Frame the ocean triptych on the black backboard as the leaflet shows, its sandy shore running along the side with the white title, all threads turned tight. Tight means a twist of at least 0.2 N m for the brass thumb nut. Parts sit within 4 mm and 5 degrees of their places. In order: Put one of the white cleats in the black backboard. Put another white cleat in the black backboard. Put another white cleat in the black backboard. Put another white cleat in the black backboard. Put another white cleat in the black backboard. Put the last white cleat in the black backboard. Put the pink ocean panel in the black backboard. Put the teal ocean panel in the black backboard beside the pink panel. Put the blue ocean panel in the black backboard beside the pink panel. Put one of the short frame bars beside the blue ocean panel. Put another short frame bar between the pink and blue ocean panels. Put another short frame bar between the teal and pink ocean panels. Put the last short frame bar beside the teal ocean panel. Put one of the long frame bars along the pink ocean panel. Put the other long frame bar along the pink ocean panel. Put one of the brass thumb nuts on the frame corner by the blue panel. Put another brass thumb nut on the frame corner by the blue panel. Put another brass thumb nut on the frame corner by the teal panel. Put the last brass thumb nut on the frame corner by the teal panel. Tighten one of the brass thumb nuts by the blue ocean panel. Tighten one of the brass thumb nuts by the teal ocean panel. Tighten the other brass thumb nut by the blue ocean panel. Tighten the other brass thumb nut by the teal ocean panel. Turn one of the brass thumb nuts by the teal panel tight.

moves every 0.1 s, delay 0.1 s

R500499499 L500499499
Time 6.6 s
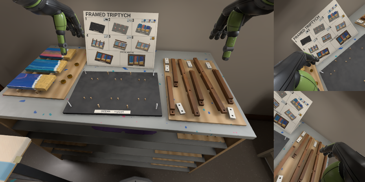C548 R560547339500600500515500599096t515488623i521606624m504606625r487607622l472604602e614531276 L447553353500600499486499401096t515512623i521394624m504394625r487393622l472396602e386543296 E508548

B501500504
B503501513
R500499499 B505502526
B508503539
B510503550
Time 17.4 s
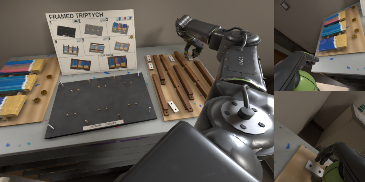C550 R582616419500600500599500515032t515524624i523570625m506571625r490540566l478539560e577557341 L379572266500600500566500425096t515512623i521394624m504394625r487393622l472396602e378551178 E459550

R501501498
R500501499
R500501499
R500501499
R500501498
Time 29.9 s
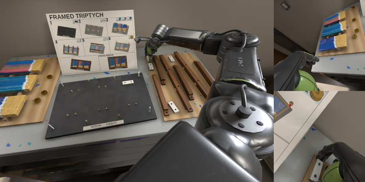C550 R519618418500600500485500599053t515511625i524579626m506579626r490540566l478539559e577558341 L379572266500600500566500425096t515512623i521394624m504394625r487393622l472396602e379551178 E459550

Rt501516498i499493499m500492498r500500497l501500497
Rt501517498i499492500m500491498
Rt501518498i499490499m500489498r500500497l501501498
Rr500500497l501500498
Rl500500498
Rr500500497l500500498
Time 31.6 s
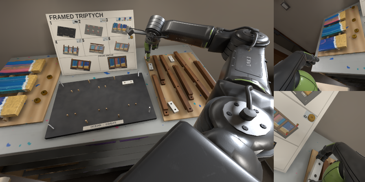C550 R513604402500600500511500599051t515512625i524578625m507578625r490542556l478542551e579555340 L379572266500600500566500425096t515512623i521394624m504394625r487393622l472396602e378551178 E459550

R448500461499533499500e439501526
R448499460499533499500e432502522
R449499459500533499500e427495516 Le501498499
R449498459500534500500e424485509 Le501499499
R450498460500534499500e423475500
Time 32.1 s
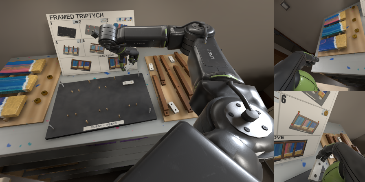C550 R486604381500600500566500575051t515512625i524578625m507578625r490542556l478542551e548554351 L379572266500600500566500425096t515512623i521394624m504394625r487393622l472396602e379550177 E459550

R450497460500533499500e425473492
R451499461500532500500e428476485 Le500501502
R459508467500528500500e438484481
R469517475500522500500e452492481
R482519486500512501500e471497487
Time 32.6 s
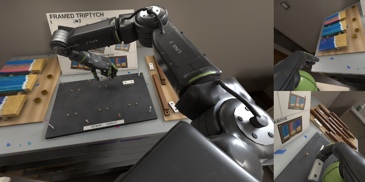C550 R461607361501600500596499527051t515512625i524578625m507578625r490542556l478542551e511542347 L379572266500600500566500425096t515512623i521394624m504394625r487393622l472396602e380550178 E459550

R494519495500505501500e487503494
R501512499e495503498
hold
hold
hold
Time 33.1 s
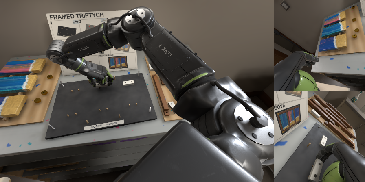C550 R458614359500600500598500519051t515512625i524578625m507578625r490542556l478542551e502543343 L379572266500600500566500425096t515512623i521394624m504394625r487393622l472396602e379550177 E459550

R501499500
hold
R501502501501499501500
R501504502501499502500t500518497m499491498r500501500
R502504501
R502503500
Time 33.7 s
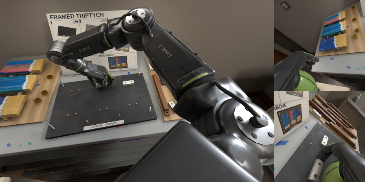C550 R457615359499600501598501520051t515512624i524578625m506578625r490542556l478542551e502543344 L379572266500600500566500425096t515512623i521394624m504394625r487393622l472396602e379550177 E459550

R501503500
R501503500
R501504500
R501505500
R501507499500499500500
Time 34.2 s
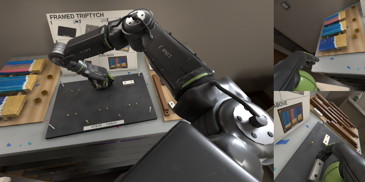C550 R457617360499600501598501520051t515512624i524578625m506578625r490543556l478542551e502544344 L379572266500600500566500425096t515512623i521394624m504394625r487393622l472396602e379550177 E459550

R501505499
hold
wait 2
R501499500
hold
hold
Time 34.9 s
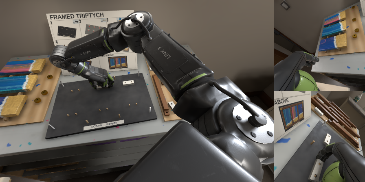C550 R457619360499600501598500521051t515512624i524578625m506578625r490543556l478542551e502545344 L379572266500600500566500425096t515512623i521394624m504394625r487393622l472396602e379550177 E459550

hold
Rt500515499i500493500m500492499
Rt500506500i500497500m500497500
Rt500499500i500501500m500501500
Rt500497500i500503500m500503500
Rt500495500i500505500m500505500
Rt500494500i500508500m500508500r500500503l500499501
Rt500497500i500505500m500509500r500498506l500498505
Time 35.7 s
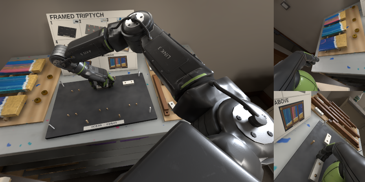C550 R457619360499600501598501521059t515508624i524583626m506581625r490543556l478542551e502545344 L379572266500600500566500425096t515512623i521394624m504394625r487393622l472396602e379550177 E459550

Rm500508500r500499504l500499504
Rr500497504l500500505
R502495500t500501500m501503500r500499504l501499504
R502489500m501501500r500498503l501499504
R504477501500499500500m500498500r500500502
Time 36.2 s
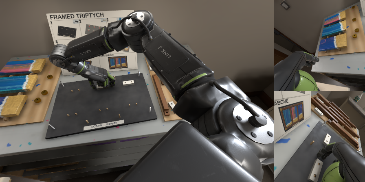C550 R457617360499600501598501521067t515506624i524587626m506591625r490540564l478539558e502545344 L379572266500600500566500425096t515512623i521394624m504394625r487393622l472396602e379550177 E459550

R508466504500496500500m500497500r500500502e509473499
R522465514500487500500m500497500l500500501e525465503
R537472523500477500500
R547484530500471500500
R550494532499468499500
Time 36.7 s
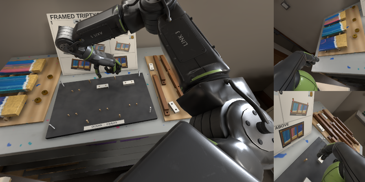C550 R469603367498600501589501545065t515507624i524587626m507587625r490540566l479539560e514532346 L379572266500600500566500425096t515512623i521394624m504394625r487393622l472396602e380550178 E459550

R550498533499467499500
R549499532500467499500t500499500i500501500
R549500531500467500500e575518498
R548500530500467500500e577530492
R549500531500468500500e575533483
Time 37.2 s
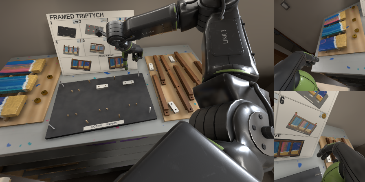C550 R495602384499600499546501589066t515506624i524587626m507587625r490540566l479539560e552533348 L379572266500600500566500425096t515512623i521394624m504394625r487393622l472396602e379551177 E459550

R549499532500468500500
R544500529501471500500
R537502523501476500500
R524508515501484500500
R512514507500491500500
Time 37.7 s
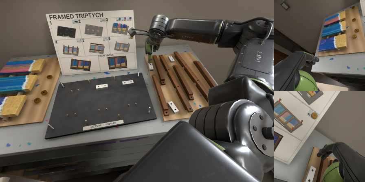C550 R517603399500600500496500600067t515506624i524587626m507587625r490540566l479539560e583547337 L379572266500600500566500425096t515512623i521394624m504394625r487393622l472396602e378550177 E459550

R504511502
hold
hold
hold
R501510494501500500500
R502521491
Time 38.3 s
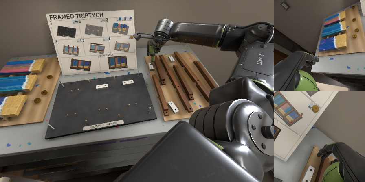C550 R519607401500600499491501600067t515506624i524587626m507587625r490540566l479539560e586549335 L379572266500600500566500425096t515512623i521394624m504394625r487393622l472396602e379550178 E459550

R503523493
R502518496
R501514497
R500510498
R500505499
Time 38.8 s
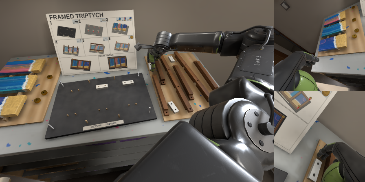C550 R520618398500600500491500600067t515506624i524587626m507587625r490540566l479539560e586551335 L379572266500600500566500425096t515512623i521394624m504394625r487393622l472396602e379550177 E459550

hold
Rm500501500
Rt500506500i500495500m500494500
Rt500512500i500489500m500488500
Rt500512500i500489500
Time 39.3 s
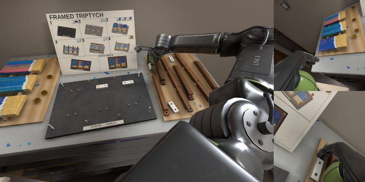C550 R520619398500600500491500600062t515509624i524585626m507585625r490540566l479539560e586551335 L379572266500600500566500425096t515512623i521394624m504394625r487393622l472396602e379550178 E459550

Rt500501500i500497500m500497500
Rt501506500r500500499l500500499
Rt501513499i499498500m499496499r500500497l501500497
Rt501518497i499495499m499494498
Ri499494499r500500497
Rt501518497i499490499m500489498r500500497l501500497
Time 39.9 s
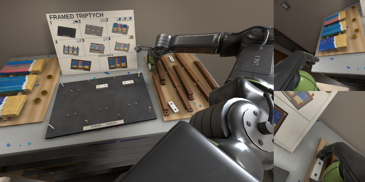C550 R520619398500600500491500600052t515514625i524581626m506581625r490540564l479539557e586551335 L379572266500600500566500425096t515512623i521394624m504394625r487393622l472396602e379550178 E459550

hold
Rr500500497
Rr500500497l500500498
hold
R500496498500501499500
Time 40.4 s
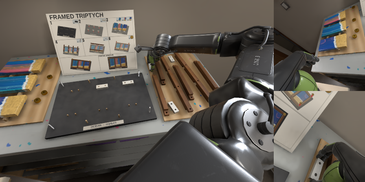C550 R520619398500600500491500600051t515515624i523581625m506580625r491540560l479539554e586551335 L379572266500600500566500425096t515512623i521394624m504394625r487393622l472396602e379550178 E459550

R498482496500502499500m500490498r500501498l500501498
R493466492501504500500
R483464478500513500500
R471471462500521500500t500518497r499501499l500501499
R463483453500526499500
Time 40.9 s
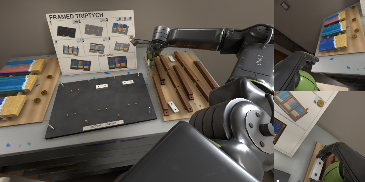C550 R517608394500600500501500600051t515514624i523581625m506580625r491541557l479540552e585550336 L379572266500600500566500425096t515512623i521394624m504394625r487393622l472396602e378550177 E459550

R461494450500529499500
R460499450500530499500i500491499r500502499l500501500e436481527
R460500449500529499500e429481522
R461499449500529500500e427484515
R461499448499529500500e423478505
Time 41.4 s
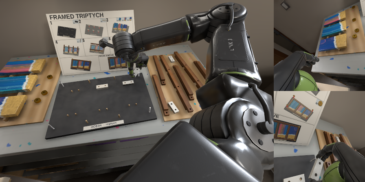C550 R496604368500600501550499587051t514514624i524580625m506580625r490542556l478542551e557540349 L379572266500600500566500425096t515512623i521394624m504394625r487393622l472396602e379550177 E459550

R461499449499529500500e423470495
R461499449500530500500e423471486
R461499449500530500500e431482482
R462501450500529500500e439497482
R468509458500525500500e452509485
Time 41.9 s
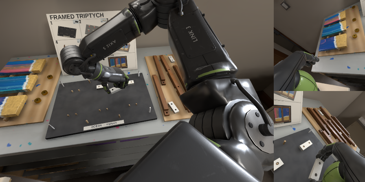C550 R475604341501600501588499548051t514514624i524580625m507580625r490543556l478542551e518528346 L379572266500600500566500425096t515512623i521394624m504394625r487393622l472396602e379550178 E459550

R476517468499519501500e464515489
R486522481499511501500
R495521492499505501500
R500513498
hold
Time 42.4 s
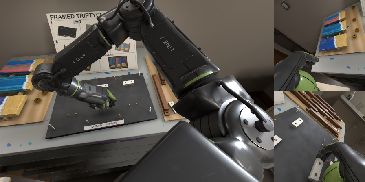C550 R463613326501600500598499520051t514514624i524580625m507580625r490543556l478542551e501534341 L379572266500600500566500425096t515512623i521394624m504394625r487393622l472396602e379550178 E459550

hold
hold
hold
Rt502518498
R502500501
hold
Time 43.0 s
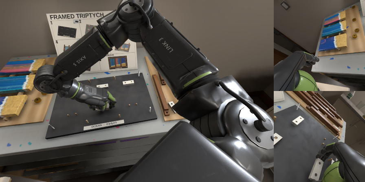C550 R463614326501600500598499520051t514514624i524580625m507580625r490543556l478542551e500535341 L379572266500600500566500425096t515512623i521394624m504394625r487393622l472396602e379550178 E459550

hold
R502499500
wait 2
R501500500501500501500
R501502499501500502500
R501502499
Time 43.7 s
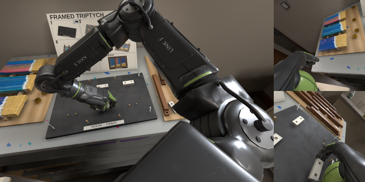C550 R463614327500600500598500520051t515514624i524580625m507580625r490543556l478542551e501535341 L379572266500600500566500425096t515512623i521394624m504394625r487393622l472396602e379550178 E459550

R501503500500499501500
R501503500
R501504500
R501505500
R501505500
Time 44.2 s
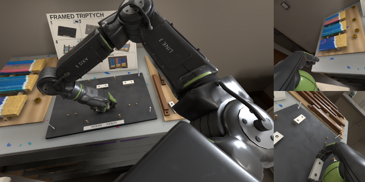C550 R463616327499600501598501521051t515514624i524580625m507580625r490543556l478542551e501536341 L379572266500600500566500425096t515512623i521394624m504394625r487393622l472396602e379550178 E459550

R502505500
R502504500
hold
hold
R501499500
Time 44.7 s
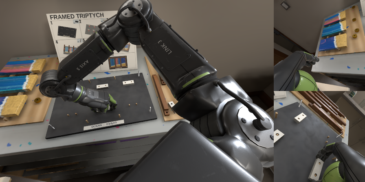C550 R463619327499600501598501521051t515514625i524580625m507580625r490543556l478542551e500537341 L379572266500600500566500425096t515512623i521394624m504394625r487393622l472396602e379550178 E459550

hold
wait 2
Rt501514498i499494500m500493499
Rt500505500i500498500m500498500
Rt500499500i500501500m500501500
Rt500497500i500503500m500503500
